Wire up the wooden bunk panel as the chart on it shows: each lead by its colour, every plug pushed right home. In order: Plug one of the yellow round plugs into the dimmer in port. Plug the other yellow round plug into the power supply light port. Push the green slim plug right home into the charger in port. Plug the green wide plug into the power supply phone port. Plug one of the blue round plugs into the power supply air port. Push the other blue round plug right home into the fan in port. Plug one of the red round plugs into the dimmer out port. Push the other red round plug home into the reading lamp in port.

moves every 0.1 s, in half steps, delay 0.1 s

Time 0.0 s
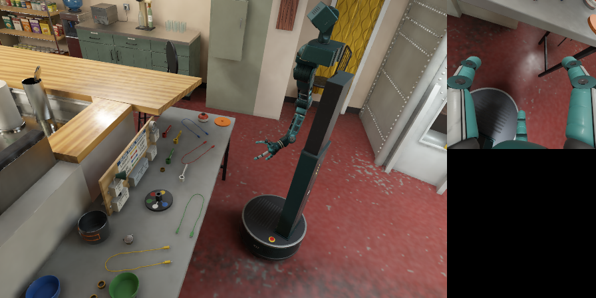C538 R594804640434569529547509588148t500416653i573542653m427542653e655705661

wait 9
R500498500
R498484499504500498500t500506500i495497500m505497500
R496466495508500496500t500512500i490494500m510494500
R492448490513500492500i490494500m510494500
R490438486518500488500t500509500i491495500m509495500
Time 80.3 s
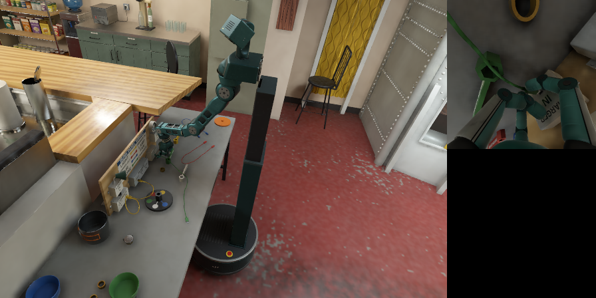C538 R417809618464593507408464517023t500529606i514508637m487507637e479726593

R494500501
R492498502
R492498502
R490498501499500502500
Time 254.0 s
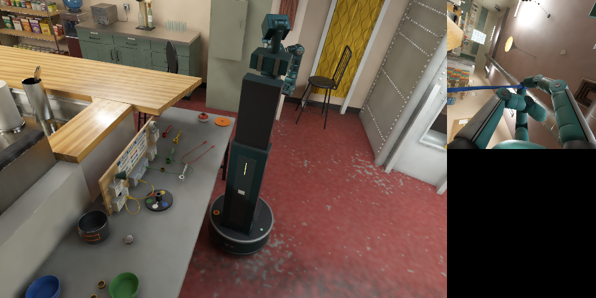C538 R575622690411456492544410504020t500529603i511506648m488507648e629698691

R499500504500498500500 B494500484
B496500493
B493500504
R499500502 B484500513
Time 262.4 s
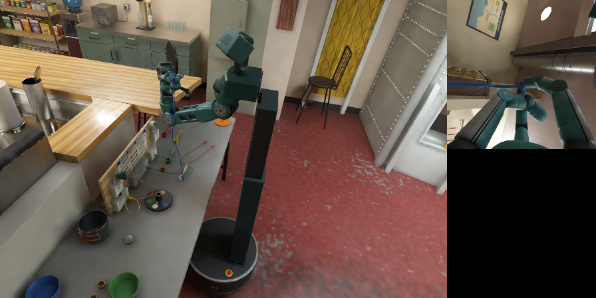C538 R459622519527456414486410542020t500529603i511506648m488507648e448698572

hold
hold
hold
hold
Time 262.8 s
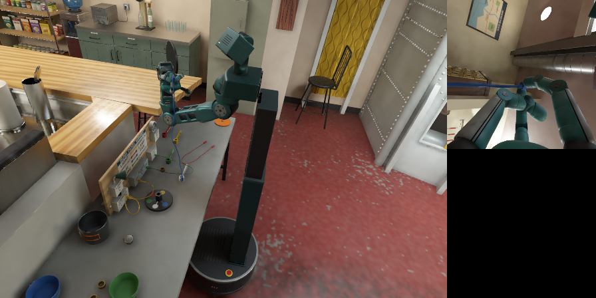C538 R459622519527456414486410542020t500529603i511506648m488507648e448698572

hold
hold
hold
hold
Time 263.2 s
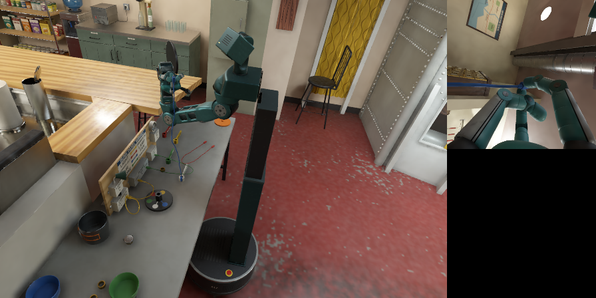C538 R459622519527456414486410542020t500529603i511506648m488507648e448698572

hold
R499500502
R495502511500508500500
R490504527500516500500
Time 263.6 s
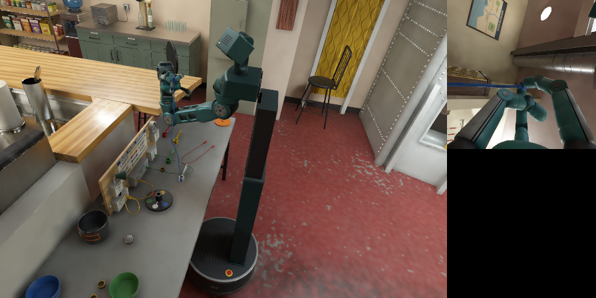C538 R459622519527456414486410542020t500529603i511506648m488507648e448698572

R483506551500528500500
R478510574499540502500
R477512590499550502500
R479514601497554501500
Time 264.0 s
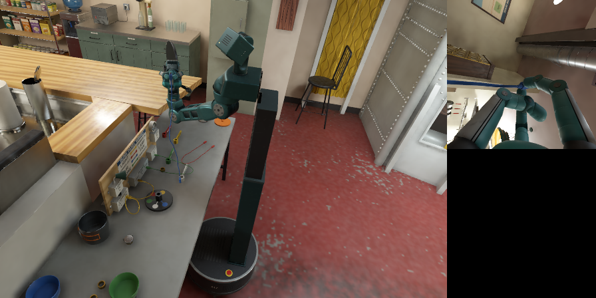C538 R454624531506456411497410544020t500529603i511506648m488507648e455699583

R485514605498556499500
R493514608500556500500
R505514609500556500500
R515516611499556502500
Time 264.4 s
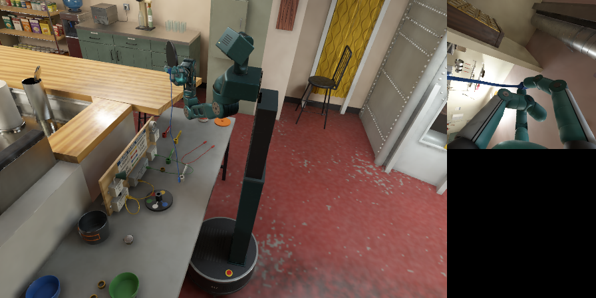C538 R450627553471455415515411542020t500529603i511506648m488507648e473702599

R525516610499556502500
R533514606500554500500
R540514599500552500500
R546514593500550500500
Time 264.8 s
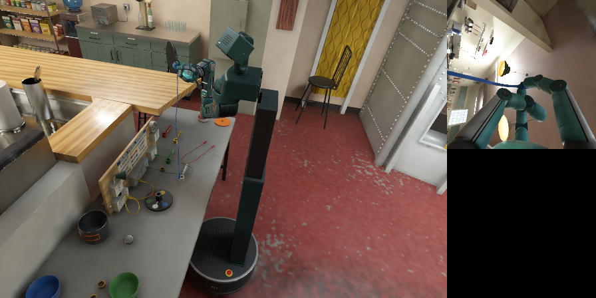C538 R455630577441455433531411533020t500529603i511506648m488507648e495705608

R554514586500548500500
R559514582500546500500
R566514577500546500500
R573514575500548500500
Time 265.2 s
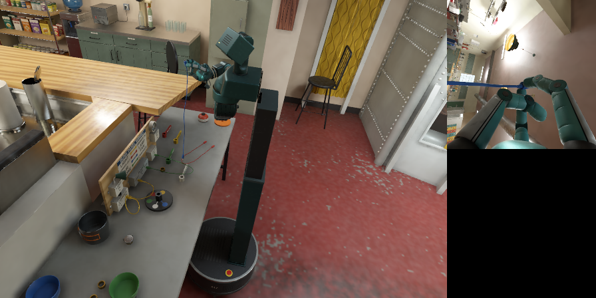C538 R466634596422455458540411521020t500529603i511506648m488507648e516708609

R579514569498548499500
R583514562498546499500
R590516557500546500500
R594516550500546500500
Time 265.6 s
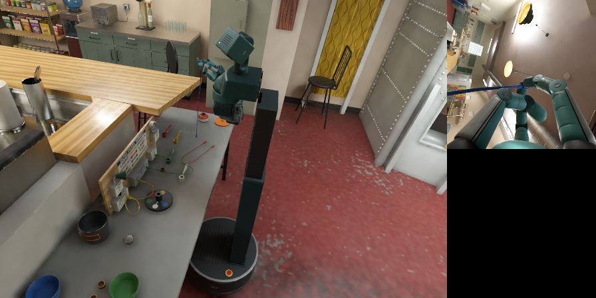C538 R483637611412455486544411507020t500529603i511506648m488507648e535710605

R587520543497540501500
R573526534494530506500
R547538526488516511500
R521550516483504518500
